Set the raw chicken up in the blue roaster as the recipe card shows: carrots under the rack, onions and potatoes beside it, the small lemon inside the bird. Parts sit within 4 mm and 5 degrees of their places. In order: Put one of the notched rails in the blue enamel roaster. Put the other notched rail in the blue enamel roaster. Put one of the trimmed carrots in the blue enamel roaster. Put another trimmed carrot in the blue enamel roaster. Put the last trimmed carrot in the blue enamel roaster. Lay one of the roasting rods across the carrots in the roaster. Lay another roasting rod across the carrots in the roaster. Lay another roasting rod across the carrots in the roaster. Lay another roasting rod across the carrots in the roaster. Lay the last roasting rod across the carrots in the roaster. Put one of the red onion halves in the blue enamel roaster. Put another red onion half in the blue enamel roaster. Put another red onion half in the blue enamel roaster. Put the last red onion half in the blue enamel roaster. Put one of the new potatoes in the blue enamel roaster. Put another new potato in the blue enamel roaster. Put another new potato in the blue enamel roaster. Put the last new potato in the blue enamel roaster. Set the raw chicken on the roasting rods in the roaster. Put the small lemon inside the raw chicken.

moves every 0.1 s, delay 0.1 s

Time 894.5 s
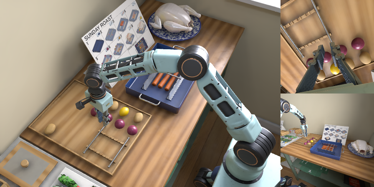C551 R452759420501600499420501561019e534661410

R478509475500488501500
R487510487500493501500
R495507495
hold
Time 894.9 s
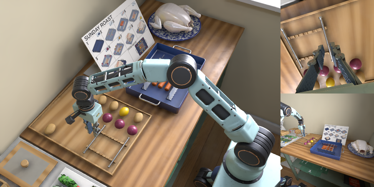C551 R445763412501600499413501550019e529666409

R500499500
hold
R500501500
R500509500
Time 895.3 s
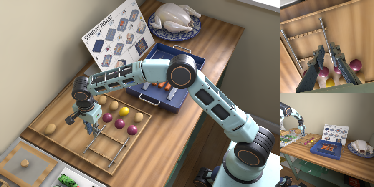C551 R445763412500600499414501550019e529666409

R500517500
R500523500
R500524500
R500519500
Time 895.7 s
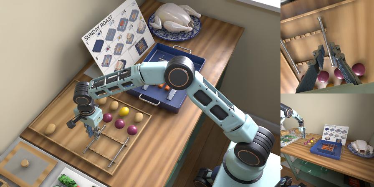C551 R445772412501600499414501550019e527670410

R500512500
R500505500
hold
hold
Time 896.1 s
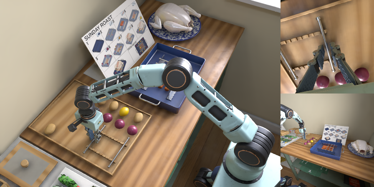C551 R445775412500600499414501550019e526671410

R500500500500500500481
hold
hold
hold
hold
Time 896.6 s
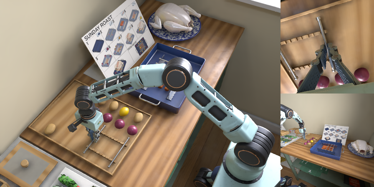C551 R445776412500600499414501550007e526671410

hold
hold
hold
R500492500
